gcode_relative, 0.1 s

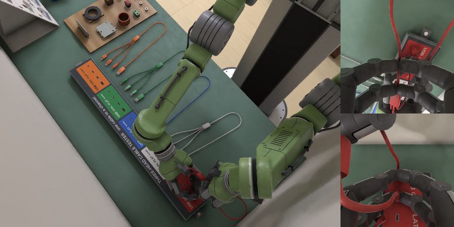R 622 30 60, 16 79 -59, 98 -19 0, 0, tips 18 -5 144, 18 5 144, -18 8 145, -18 -8 146. L 585 57 134, 3 -17 -98, 99 12 1, 0, tips 19 8 131, 18 -4 131, -18 -6 132, -18 7 132. Base. Camera 782 -5 980, -32 -17 -93, -61 79 6

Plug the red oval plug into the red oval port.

T1 M100 (thumb) 0.0 -7.7 3.0
T1 M100 (index) 0.0 10.8 4.9
T1 M100 (middle) 0.0 9.0 4.1
T1 M100 (ring) 0.0 -9.4 5.1
